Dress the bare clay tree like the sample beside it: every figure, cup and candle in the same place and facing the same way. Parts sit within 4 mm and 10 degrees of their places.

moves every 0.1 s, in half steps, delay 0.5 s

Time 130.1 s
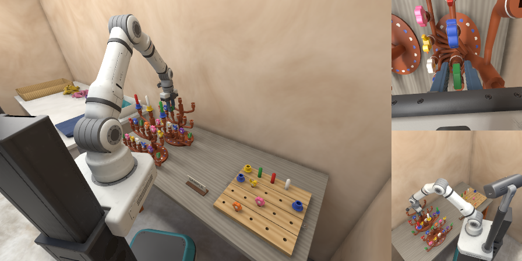C532 R452621509500600500562500579026e434501439

R503454492
R511464479
R524482456
R536502433
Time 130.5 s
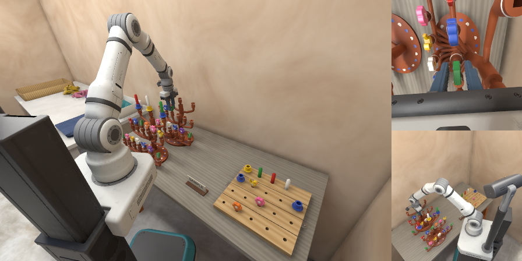C532 R452618509500600500562500579026e434500438

R544518419500500500506
R548526414
R549528412
R548528410
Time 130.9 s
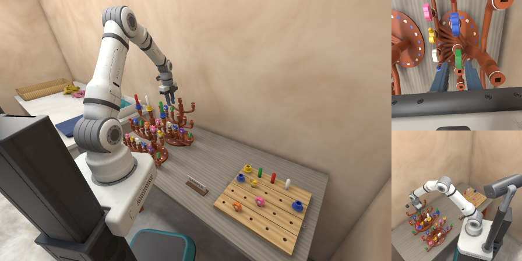C532 R454609505500600500562500579026e434495433

R548524410
R548522410
R548520410
R546520409498502499500
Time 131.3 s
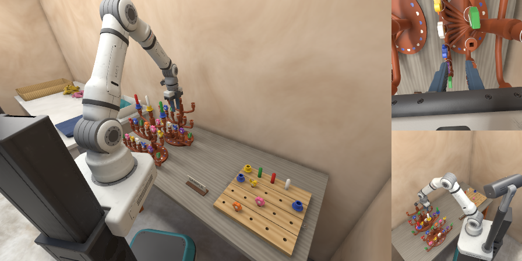C532 R463613488500600501562500579032e438490425

R546520409
R546522409
R548526410
R548526410
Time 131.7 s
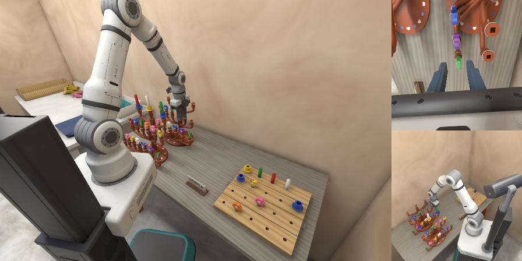C532 R474618468500600501562500579032e443487417

R545526410
R544524409
R546524409498502499500
R546522409
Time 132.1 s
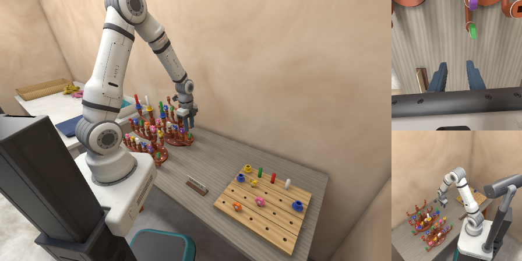C532 R484623448500600501562500578032e450486410

R546522409
R546524409
R546526409
R545526410
